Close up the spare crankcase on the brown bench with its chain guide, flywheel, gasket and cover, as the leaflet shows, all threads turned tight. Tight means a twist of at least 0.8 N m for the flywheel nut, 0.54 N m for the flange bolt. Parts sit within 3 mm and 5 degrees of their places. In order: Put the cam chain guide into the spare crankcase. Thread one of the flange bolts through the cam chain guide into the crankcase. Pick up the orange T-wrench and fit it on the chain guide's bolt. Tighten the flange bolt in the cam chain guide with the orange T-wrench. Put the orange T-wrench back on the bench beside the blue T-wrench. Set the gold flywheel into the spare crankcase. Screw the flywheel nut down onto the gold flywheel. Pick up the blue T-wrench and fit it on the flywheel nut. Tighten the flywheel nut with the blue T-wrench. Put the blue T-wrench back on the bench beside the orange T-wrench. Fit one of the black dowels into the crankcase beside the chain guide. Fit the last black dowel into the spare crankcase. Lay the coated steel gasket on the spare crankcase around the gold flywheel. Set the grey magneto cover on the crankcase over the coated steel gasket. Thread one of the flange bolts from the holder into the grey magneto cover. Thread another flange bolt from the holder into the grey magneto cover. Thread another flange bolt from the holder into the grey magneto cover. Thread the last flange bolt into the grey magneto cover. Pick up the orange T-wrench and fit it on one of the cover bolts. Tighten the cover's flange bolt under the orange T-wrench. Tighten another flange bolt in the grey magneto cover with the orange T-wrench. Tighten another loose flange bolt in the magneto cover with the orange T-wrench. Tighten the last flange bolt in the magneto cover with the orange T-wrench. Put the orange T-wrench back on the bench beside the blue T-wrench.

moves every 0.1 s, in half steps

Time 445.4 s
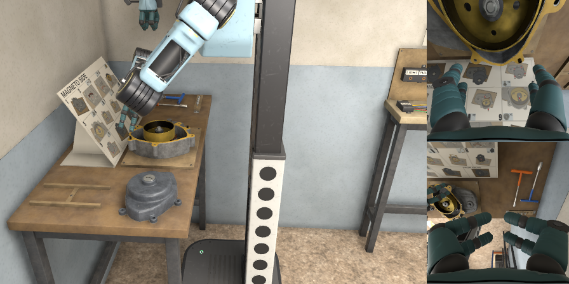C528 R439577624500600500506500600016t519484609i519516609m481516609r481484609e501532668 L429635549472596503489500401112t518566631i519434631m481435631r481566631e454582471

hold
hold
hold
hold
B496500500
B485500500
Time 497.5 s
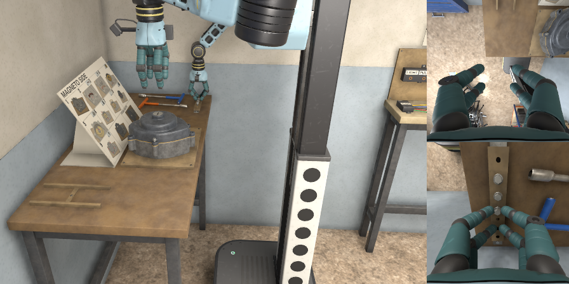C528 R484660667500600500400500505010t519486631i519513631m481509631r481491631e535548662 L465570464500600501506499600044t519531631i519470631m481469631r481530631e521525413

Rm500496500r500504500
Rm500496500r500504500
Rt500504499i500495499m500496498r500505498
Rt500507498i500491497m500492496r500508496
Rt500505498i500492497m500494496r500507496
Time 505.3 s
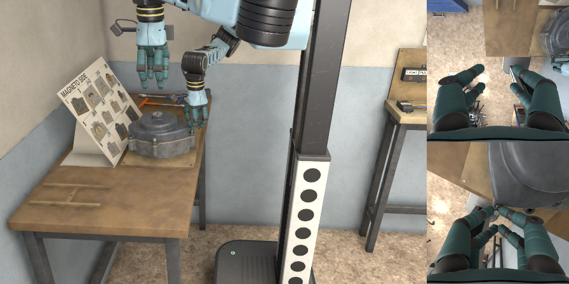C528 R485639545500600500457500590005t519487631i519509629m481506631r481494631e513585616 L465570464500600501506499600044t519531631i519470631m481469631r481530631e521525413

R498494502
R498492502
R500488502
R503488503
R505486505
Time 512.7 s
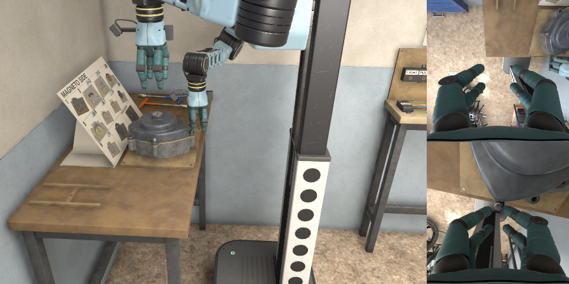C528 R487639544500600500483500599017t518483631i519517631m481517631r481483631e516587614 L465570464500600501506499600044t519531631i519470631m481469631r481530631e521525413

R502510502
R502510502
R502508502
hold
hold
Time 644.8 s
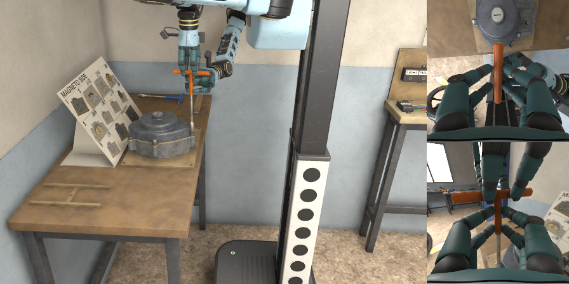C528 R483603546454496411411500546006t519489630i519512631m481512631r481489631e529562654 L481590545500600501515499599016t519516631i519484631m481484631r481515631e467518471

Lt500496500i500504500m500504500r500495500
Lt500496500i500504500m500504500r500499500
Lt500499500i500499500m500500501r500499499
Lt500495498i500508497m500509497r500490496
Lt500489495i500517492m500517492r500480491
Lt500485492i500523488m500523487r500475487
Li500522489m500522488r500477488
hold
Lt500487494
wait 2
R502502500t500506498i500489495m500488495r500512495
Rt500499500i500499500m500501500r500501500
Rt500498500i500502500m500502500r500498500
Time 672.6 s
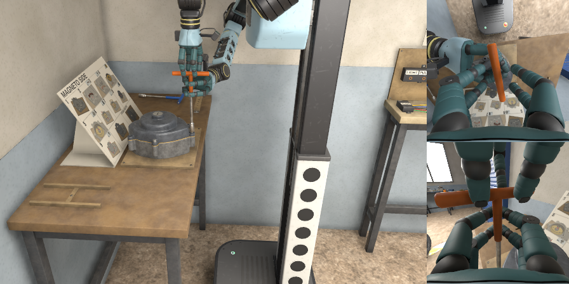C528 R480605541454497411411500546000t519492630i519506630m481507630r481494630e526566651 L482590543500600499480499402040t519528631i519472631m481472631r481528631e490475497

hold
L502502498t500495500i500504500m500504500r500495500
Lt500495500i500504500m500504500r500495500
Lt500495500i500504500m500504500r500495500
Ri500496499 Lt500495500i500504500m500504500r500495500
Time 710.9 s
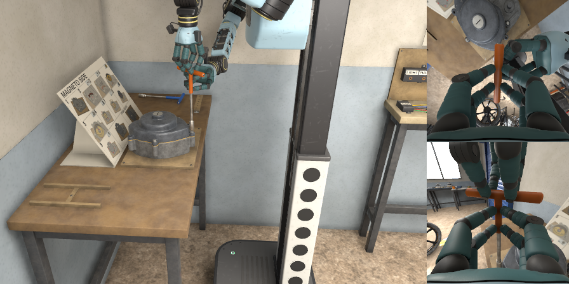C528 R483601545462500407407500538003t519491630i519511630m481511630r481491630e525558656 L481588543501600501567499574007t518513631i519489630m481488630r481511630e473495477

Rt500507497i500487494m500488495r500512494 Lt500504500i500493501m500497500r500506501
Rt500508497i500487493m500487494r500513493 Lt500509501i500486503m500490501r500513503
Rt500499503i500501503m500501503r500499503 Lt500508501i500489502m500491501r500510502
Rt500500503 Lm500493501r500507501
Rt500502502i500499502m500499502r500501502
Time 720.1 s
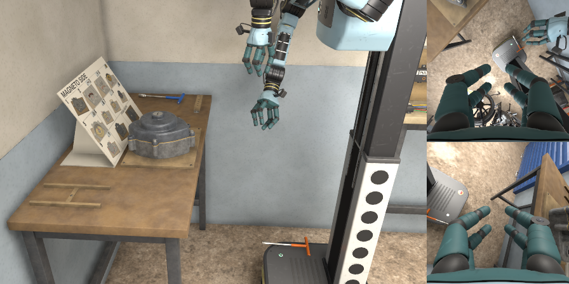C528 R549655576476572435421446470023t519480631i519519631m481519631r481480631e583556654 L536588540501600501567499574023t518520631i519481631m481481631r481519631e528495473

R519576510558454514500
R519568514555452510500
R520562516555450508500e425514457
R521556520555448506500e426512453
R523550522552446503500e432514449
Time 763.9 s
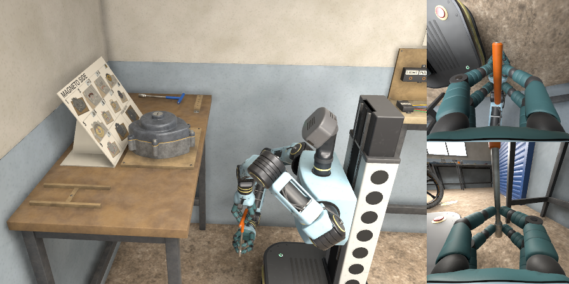C528 R532796558467498406406500533003t518490630i519510630m481513631r481489631e573735648 L532753558500600499405500531011t518513632i519485631m481486631r481514631e542654496

Lt500499499i500501500m500501500r500497500
Lt500493497i500509496m500509496r500491496
Lt500488493i500519491m500519491r500483491
Lt500483492i500525487m500525487r500477487
hold
Rt501509497i499487494m499480490r499519490 Li500523488
Lr500479489
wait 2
Rt500504499i499494498m499489496r500510496
Rt499500500i500499500m500500501r500499500
Rt500498500i500502500m500502500r500498500
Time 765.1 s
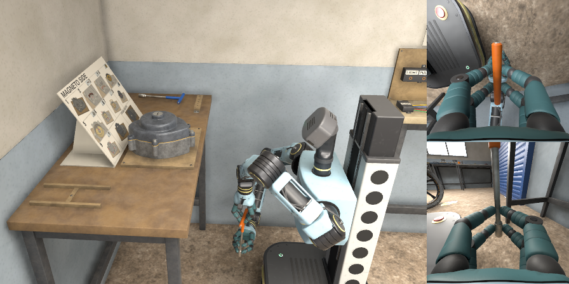C528 R532796558467498406406500533005t518489631i519511631m481515632r481488631e573735648 L532753558500600499405500531007t518510631i519487631m481487631r481511630e542655496

Rt500496500i500504500m500504500r500496500
Rt500489500i500511500m500510499r500490500
Rt500489500i500511500m500509499r500490500
Ri500508500m500505499r500493500
Rt500497500
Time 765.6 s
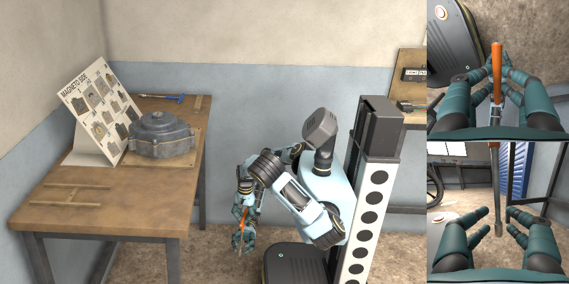C528 R532796558467498406406500533028t519477631i519522631m481523631r481478631e573735648 L532753558500600499405500531007t518510631i519487631m481487631r481511630e542654496

Rm500499500
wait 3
R500490500 L502498500500520500500
R502480500 L502498500500538500500
R502462500 L502498500500554500500
R504448499 L502498498500558500500
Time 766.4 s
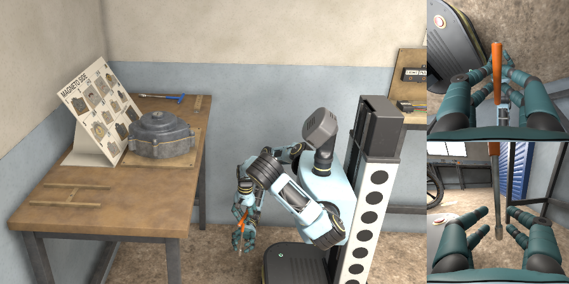C528 R532794558467499406406500533029t519477631i519522631m481523631r481477631e573733650 L533753558500600499412501547007t518510631i519487631m481487631r481511630e540656495

R504438501 L500498498500560500500
R504432501 L502498498500560500500
R506430501500500500500 L500498500502560500500
R506430501 L502498500502560500500
R506432501502500500500 L502498500500558500500
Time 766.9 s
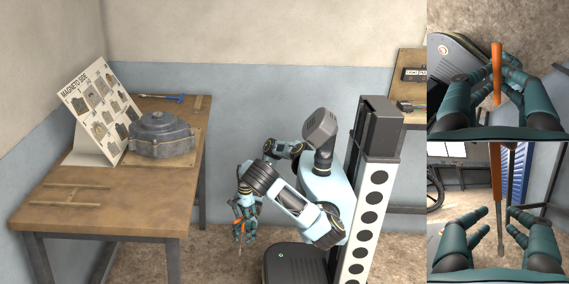C528 R533780559466499406406500534029t519477631i519522631m481523631r481477631e578725656 L532753558500600500441501580007t518510631i519487631m481487631r481511630e536659492

R504432501 L502498500500558500500
R504432501 L502498498500558502500e490510494
R504434501 L502498500502560502500
R504450501 L502498500500560500500t500486493m500524487
R502470500 L500498500500556500500
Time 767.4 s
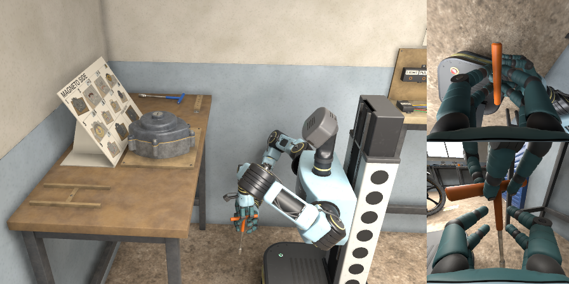C528 R533766559466500406406500534029t519477631i519522631m481523631r481477631e584716660 L533753558500600500480500598007t518510631i519487631m481488631r481511630e534662490

R502486500 L500498498500540500500
hold
hold
hold
hold
R498498500503500505500t500502499i500497499m500497499r500503499
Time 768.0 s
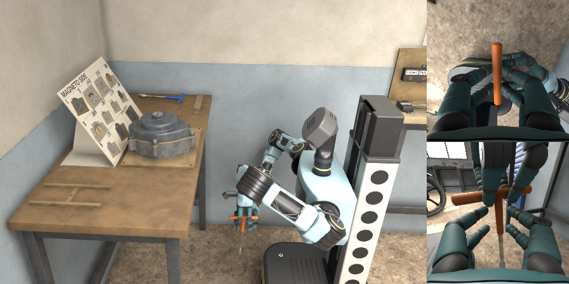C528 R534765559466500406406500534029t519477631i519522631m481523631r481477631e584716660 L532753558500600500498500600007t518510630i519487631m481488631r481511630e533664490

R496496501505500511500t500506499i500491498m500491498r500509498
R498494500t500502499i500497499m500497499r500503499 L502498500
Rt500506499i500492498m500491498r500508498
Rt500501500i500499500m500499500r500501500
Rt500505499i500493498m500493498r500507498
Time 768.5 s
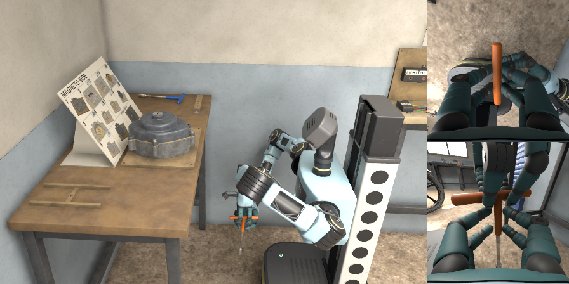C528 R533764559466500406406495533015t519483630i519515629m481515629r481485629e585715660 L533753558500600500498500600007t518510630i519487631m481488631r481511630e533664490

Rt500497501i500505502m500505502r500496502
Rt500497501
Rm500506502
hold
R500500500m500501500
R500502500 Lt500486494i500524487
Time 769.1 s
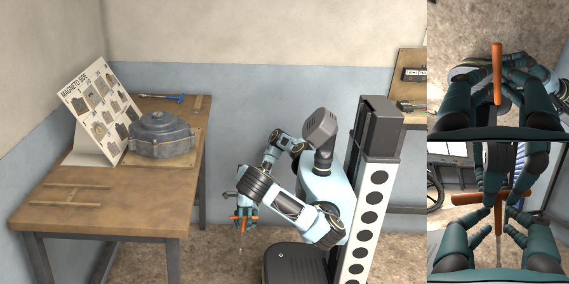C528 R533764560466500406406495533022t519480631i519519631m481520631r481481631e585715660 L533753558500600500498500600007t518510630i519487631m481488631r481511630e533664490

Rt500504500i500495500m500495500r500505500
R502502498
Rt500504500i500495500m500495500r500505500
Rt500504500i500495500m500495500r500505500
Rt500504500i500495500m500495500r500505500
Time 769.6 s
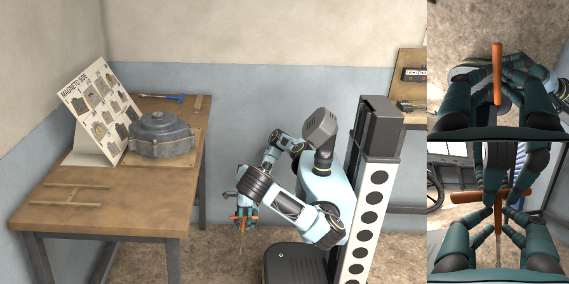C528 R533765559466500406406495533013t519485631i519514631m481514631r481486631e584716660 L533753558500600500498500600007t518510631i519488630m481488631r481511630e533664490

Rt500504500i500495500m500495500r500505500
Ri500500499m500500499r500500499
Rt500505498i500491496m500491496r500509496
Rt500510495i500482491m500482491r500518491
Rt500514493i500476488m500476488r500523488
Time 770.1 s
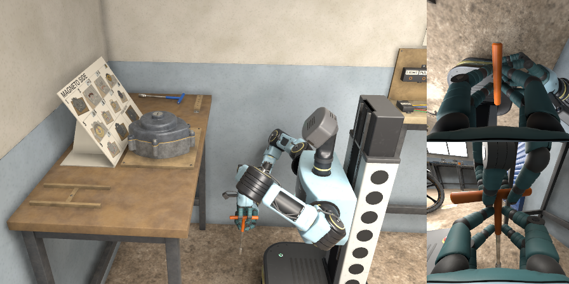C528 R533765559467500406406495533007t519489630i519512631m481512631r481488631e584716660 L533753558500600500498500600007t518510631i519488630m481488631r481511630e533664490

Rt500513494
Rr500522489
Ri500478489
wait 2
Lt500493497i500512494m500513494r500489495
Lt500499500i500501500m500499500r500499500
Lt500502500i500498500m500498500r500502500
Lt500504500i500496500m500496500r500504500
Lt500509500i500492500m500493500r500508500
Lt500509500i500492500m500493500r500508500
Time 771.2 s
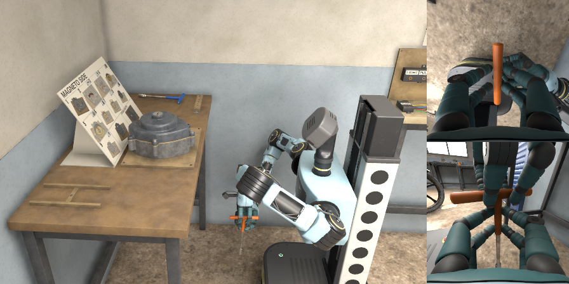C528 R533765559467500406406495533007t519489630i519512631m481512631r481489631e584716660 L533753558500600500498500600020t518518631i519482631m481482631r481517631e533664490

R500498500 Lt500506500i500496500m500496500r500505500
Lt500502500
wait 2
L502496498
L502494498
L502490498
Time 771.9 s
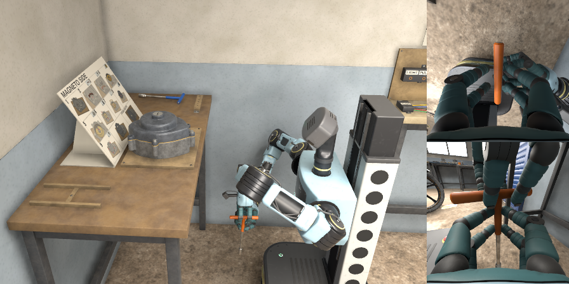C528 R533765560466500406406495533007t519489630i519512631m481512631r481489631e584716660 L533753558500600500498500600026t518521631i519479631m481479631r481521631e533663489

L500488500
L500478500
L500466500
L502456498
L502454491t500499500m500501500
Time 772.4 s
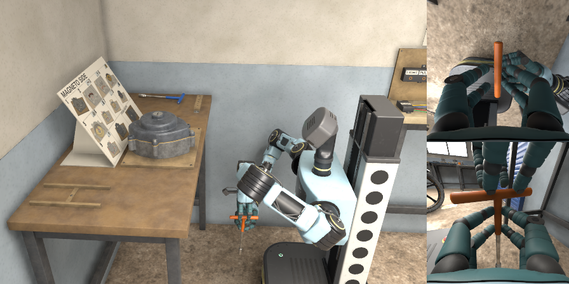C528 R533765560466500406406495533007t519489630i519512631m481512631r481489631e584716660 L533747558500600500498500600026t518521631i519479631m481479631r481521631e534662488

R502498498500500498500 L500462461t500495499i500506499m500506499r500494499
L498472427t500499500i500501500m500501500r500499500e511478428
R502498498499500496500 L495480395t500496498i500506498m500506498r500494498e513478401
R500498500499500494500 L496486378t500501500i500499500m500498500r500502500e518484386
R500498500499500494500 L497488372r500502501e524492376
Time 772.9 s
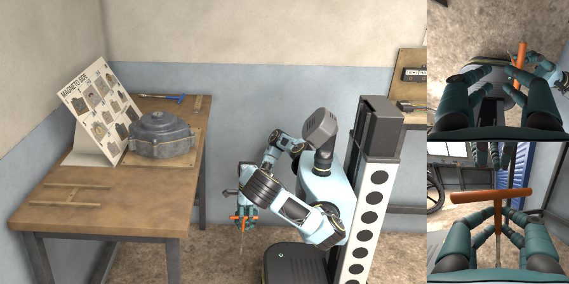C528 R533765559467500406406497533007t519489630i519512631m481512631r481489631e584716660 L532741543499600501498499600019t518518630i519483630m481483630r481517630e536657472

R500500500499500494500 L496488370i500497501m500497501e532500374
L496488368e540508373
L496488368e548516371
L496488368e556526373
L497490376e562536382
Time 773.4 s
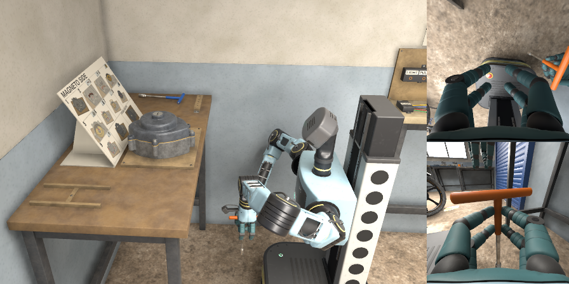C528 R533765560467500406406500533007t519489630i519512631m481512631r481489631e584716660 L530739515499600501498499600023t518519631i519480631m481480631r481520631e545659444

L499492412
L500496453
L500498484
hold
hold
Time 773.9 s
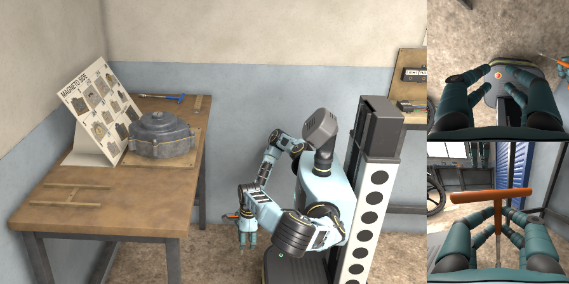C528 R533765560467500406406500533007t519489630i519512631m481512631r481489631e584716660 L530738504500600500498500600023t518519631i519480631m481480631r481520631e551663433

hold
R502496500
R502492500e494490499 L502494500e498492500
R502484500e494484499 L502486500e498486500
R502476500e494476499 L502478500e498478500
R500470500e496470499 L500470500e498470500
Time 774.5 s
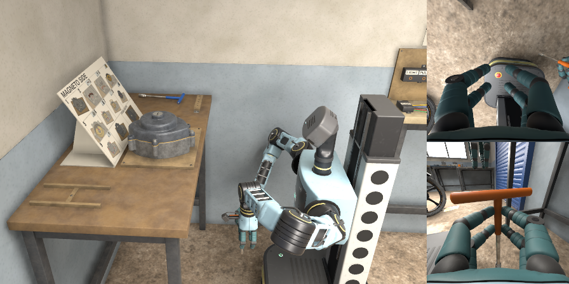C528 R533763560467500406406500533007t519489630i519512631m481512631r481489631e584713660 L530736504500600500498500600023t518519631i519480631m481480631r481520631e551661433

R500460500e498464498 L500462500e498462500
R500452498e498456498 L500454500e498454500
R502446498e500450500 L502446500e500448500
R502438500e502444502 L502440500e502446500
R502434500e504442501 L502436500e504446499
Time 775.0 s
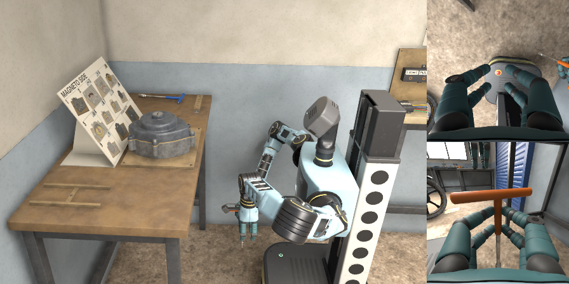C528 R533753559467500406406500533007t519489630i519512631m481512631r481489631e584704660 L530726504500600500498500600023t518519631i519480631m481480631r481520631e551652433

R502440500e502446502 L502440500e502448500
R500446500e500450500 L502446498e500448500
R500446500e500450500 L502446498e500448500
R500446500e500448500 L502446500e500448500
R502448500e498450500 L502448500e498450500
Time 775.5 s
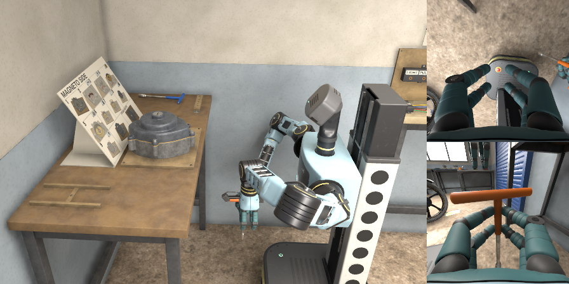C528 R533741559467501406406500533007t519489630i519512631m481512631r481489631e585692660 L530714504500600500498500600023t518519631i519480631m481480631r481520631e552641433

R502448500e498450500 L502448500e498450500
R502448500e498450498 L502450500e498450500
R500446500e500448500 L502448500e500448500
R502448500e500450500 L502450500e498448500
R502448500e498450498 L502450498e498448500
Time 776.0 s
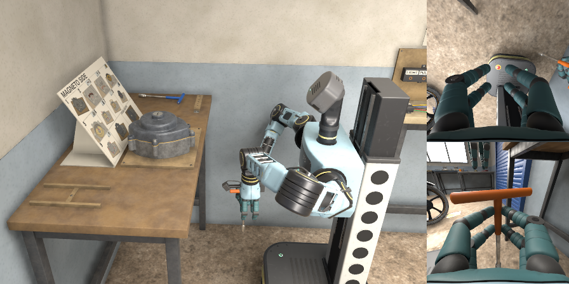C528 R533730559467500406406500533007t519489630i519512631m481512631r481489631e585681660 L530703504500600500498500600023t518519631i519480631m481480631r481520631e552630433

R502446500e498448498 L502446498e498446500
R500442500e498444500 L500442500e500444500
R500442500e500446500 L500444500e500446502
R502448500e498450500 L502450500e498448502
R502448500e500450500 L502448500e500448500
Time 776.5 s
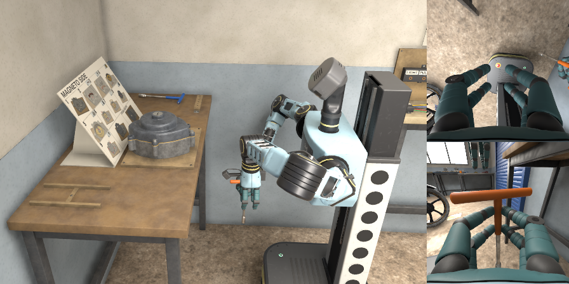C528 R533718560467501406406500533007t519489630i519512631m481512631r481489631e585670660 L530692504500600500498500600023t518519631i519480631m481480631r481520631e552618433

R502448498e498450498 L502448500e500448500
R502446498e500450500 L502446500e500448500
R502446500e498450500 L502448500e498450500
R502448500e500450500 L502448498e498450500
R500448500e498450498 L502450498e498448500
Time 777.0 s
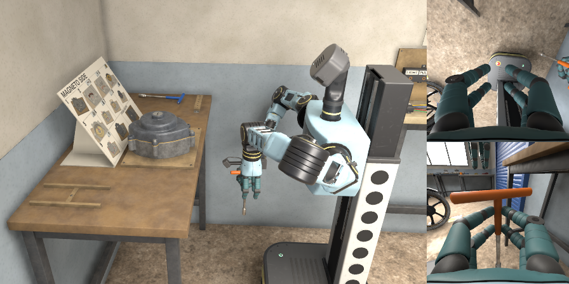C528 R533707559467500406406500533007t519489630i519512631m481512631r481489631e585659660 L530681504500600500498500600023t518519631i519480631m481480631r481520631e552607433

R502446500e498448498 L502446498e498446500
R502442500e498446498 L502444500e498444500
R502442500e498444500 L502442500e500444500
R502444500e498448498 L502446500e498446502
R500446500e498448498 L502448500e498446502
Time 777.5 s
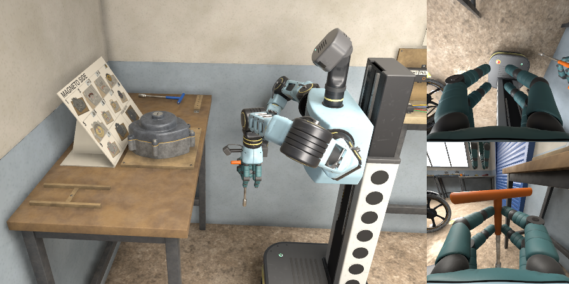C528 R533697559467500406406500533007t519489630i519512631m481512631r481489631e585647660 L530670504500600500498500600023t518519631i519480631m481480631r481520631e552596433

R502444500e500446500 L502444500e500446500
R502446500e498448498 L502446500e498446500
R502442498e500446500 L502442500e500446500
R502444498e498448500 L502446500e500446500
R502446500e498450498 L502448498e500448500
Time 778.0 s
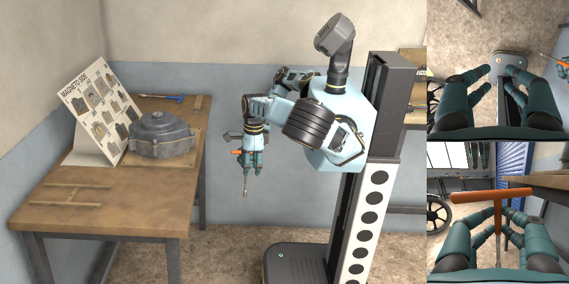C528 R533684559467501406406500533007t519489630i519512631m481512631r481489631e585636660 L530657504500600500498500600023t518519631i519480631m481480631r481520631e551584433

R502448500e498450500 L502448498e498448500
R502446500e498448498 L502448500e498446500
R502444500e498448498 L502446500e498446500
R502444500r500521490e498448500 L502446500e498446500
R502448500e498450498 L502448500e498448500
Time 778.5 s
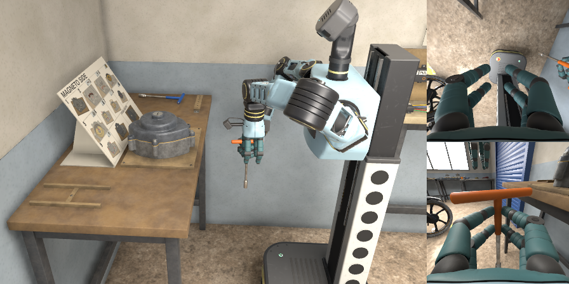C528 R533674559467500406406500533007t519489630i519512631m481512631r481489631e585624660 L530648504500600500498500600023t518519631i519480631m481480631r481520631e551573433

R502454500e495452497 L502454500e498448500
R502460500e493458497 L502462500e497452503
R502468500e493466497 L502470498e496462501
R502476498 L502478498e498476500
L502486500
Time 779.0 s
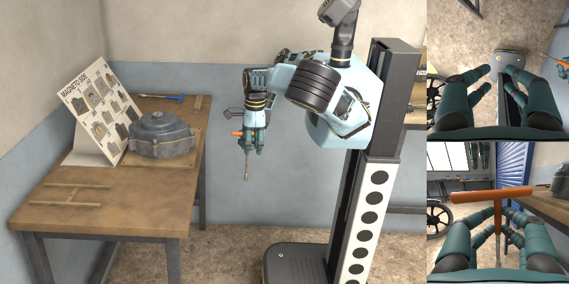C528 R533665560467500406406500533007t519489630i519512631m481512631r481488631e584616660 L530639504500600500498500600023t518519631i519480631m481480631r481520631e551564433

L502492500
hold
hold
hold
R502496500
R502492500e500496500 L502494500e500494500
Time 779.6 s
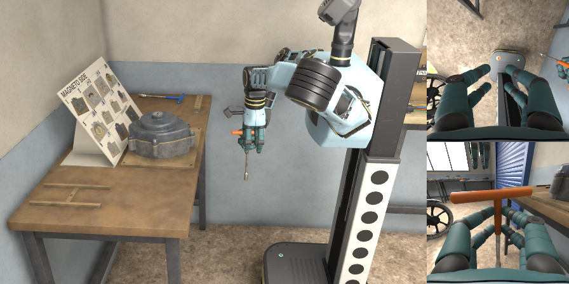C528 R533665559467501406406500533007t519489630i519512631m481512631r481488631e584615660 L530638504500600500498500600023t518519631i519480631m481480631r481520631e551563433

R502484500e500488500 L502486500e500486500
R502474500e498478498 L502476500e498476500
R502466500e498468498 L502466498e498466500
R502456500e498458498 L502456498e498456500
R502446498e498450500 L502446498e500450500
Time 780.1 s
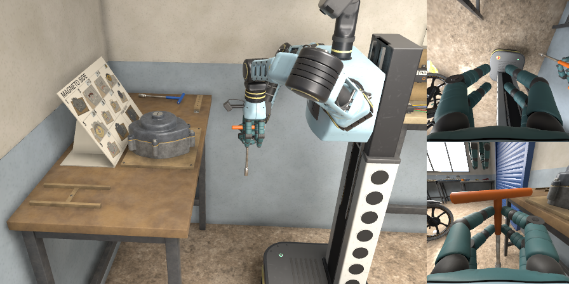C528 R533658560467500406406500533007t519489630i519512631m481512631r481488631e584610660 L530632504500600500498500600023t518519631i519480631m481480631r481520631e551558433

R502438498e502444502 L504438499e502446500
R502434500e502442502 L504436499e502446500
R502436500e502444502 L502438500e502446500
R502444500e500448500 L502446500e500448500
R502448500e500452500 L502448500e498450500
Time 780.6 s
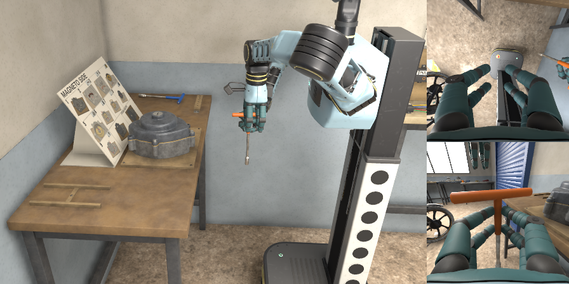C528 R533646559467501406406500533007t519489630i519512631m481512631r481488631e585598660 L530619504500600500498500600023t518519631i519480631m481480631r481520631e552547433

R502448500e500450500 L502448500e498450500
R502448500e498450498 L502450498e498450500
R502446500e498448498 L503448497e500448500
R502448500e498450498 L503448497e500448500
R502446500e500448500 L504446499e500446500
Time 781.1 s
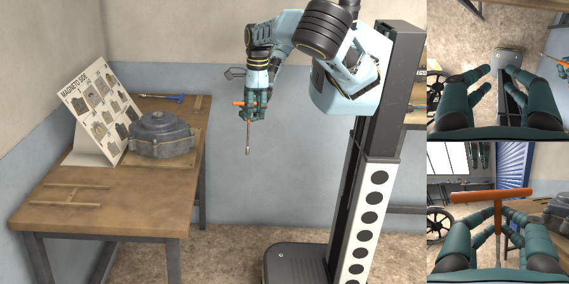C528 R533635560467500406406500533007t519489630i519512631m481512631r481488631e585587660 L530608504500600500498500600023t518519631i519480631m481480631r481520631e552536433

R502446500e498450498 L502446500e498446502
R502444498e500448500 L502444500e498446500
R502444498e498448498 L502446500e498446500
R502444500e498446500 L502444500e500446500
R502444500e498448500 L502448498e500448500
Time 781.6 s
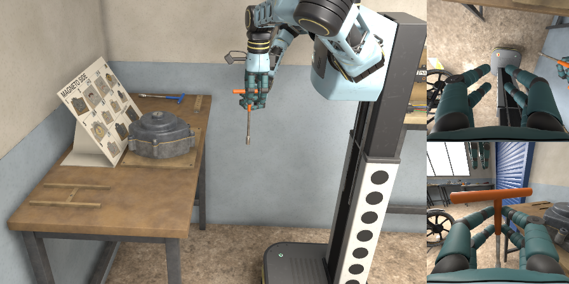C528 R533623560467501406406500533007t519489630i519512631m481512631r481488631e585576660 L530596504500600500498500600023t518519631i519480631m481480631r481520631e551524433

R502448500e498450500 L502448498e500450500
R502450500e498452498 L503450497e498450500
R502448500e498450498 L504448499e498448500
R502446500e498448500 L504446499e498446500
R503444497e498448500 L502446500e498446502
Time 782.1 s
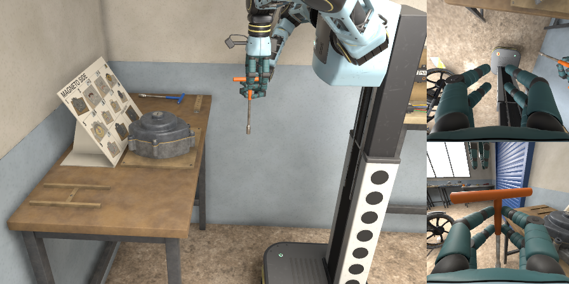C528 R533612560467500406406500533007t519489630i519512631m481512631r481488631e585565660 L530585504500600500498500600023t518519631i519480631m481480631r481520631e552513433

R503446497e498448500 L502448500e498448500
R503444497e500448500 L502446500e498448500
R502444500e500448500 L502446500e498448500
R502446500e500448500 L502446498e500448500
R502446500e498450498 L503448497e500448500
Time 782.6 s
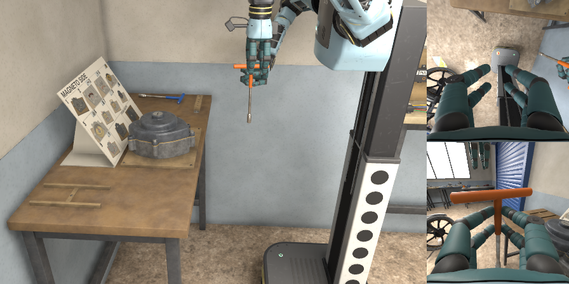C528 R533601560467501406406500533007t519489630i519512631m481512631r481488631e585553660 L530574504500600500498500600023t518519631i519480631m481480631r481520631e551502433

R502448500e498450498 L503448497e500448500
R502448500e498450498 L504448499e498448500
R502452500e495452497 L502452500e497448503
R502460498e491456498 L502460500e495450503
R502470498e493466497 L502472500e497462503
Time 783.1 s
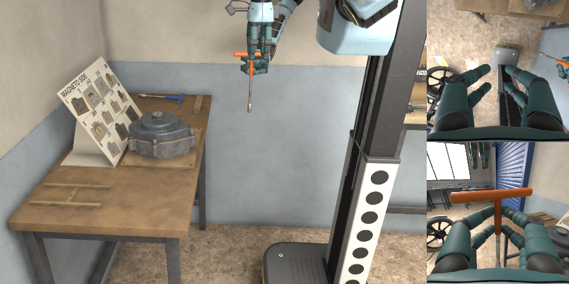C528 R533591560467500406406500533007t519489630i519512631m481512631r481488631e584543660 L530564504500600500498500600023t518519631i519480631m481480631r481520631e551491433

R503480497e495480497 L502482500e498476500
hold
R504494499
hold
hold
B502500500
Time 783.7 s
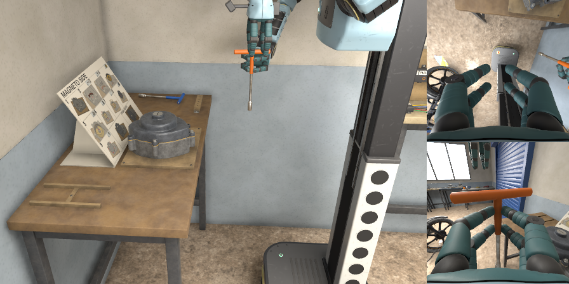C528 R533590560467501406406500533007t519489630i519512631m481512631r481488631e584540660 L530563505500600500498500600023t518519631i519480631m481480631r481520631e551488434

B509500500
B519500500
B529500500
B538500500
L489502498 B545499500
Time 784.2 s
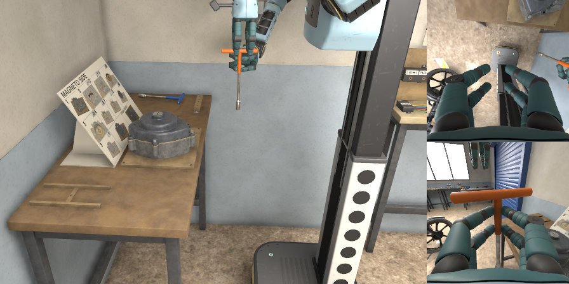C528 R520589560466500406406500534007t519489630i519512631m481512631r481488631e572540661 L517563505499600500498500600023t518519631i519480631m481480631r481520631e539488434

B550499499
B553499499
B553500500
B550500500
B546500500
